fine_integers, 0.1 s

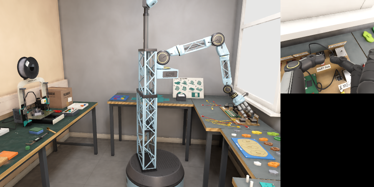R 799 -307 97, 57 -40 -72, -59 -81 -2, 14, tips 0 -19 158, 30 125 157, 0 18 160, -30 125 157. Base. Camera -506 -1774 635, 19 96 -21, 98 -19 0
79945,-30683,9721,25934,-8659,10539,1354,0,-1931,15758,3034,12451,15718,0,1753,16006,-3034,12503,15654,0,0,0

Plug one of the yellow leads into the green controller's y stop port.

76775,-30699,10871,26695,-9146,10266,1797,0,-2195,15738,3034,12488,15711,0,1917,15975,-3034,12443,15638,10,0,2
